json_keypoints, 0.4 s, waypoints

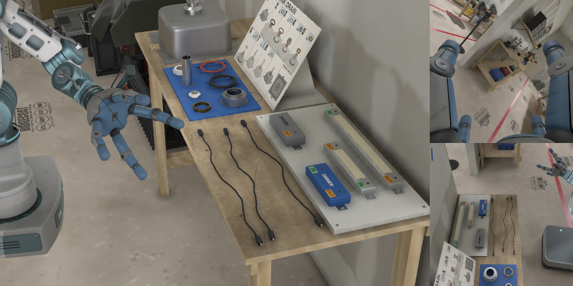R 382 -118 362, 55 -82 -13, -83 -56 4, 160, tips 0 -93 158, 93 0 158, 0 93 158, -93 0 158. Base. Camera 390 -1314 1092, 10 84 -53, 99 -13 -2
{"arm": {"points": [315.8, -19.2, 377.4, 456.7, -67.3, 358.3, 307.6, -168.6, 365.0], "thumb": [0.0, -93.3, 157.6], "index": [93.1, 0.0, 157.6], "middle": [0.0, 93.1, 157.6], "ring": [-93.1, 0.0, 157.6]}, "base": [0.0, 0.0, 0.000]}

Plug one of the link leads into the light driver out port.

{"arm": {"points": [315.6, -19.3, 377.5, 456.5, -67.5, 358.4, 307.3, -168.7, 365.1]}, "base": [11.0, 0.2, 0.035]}
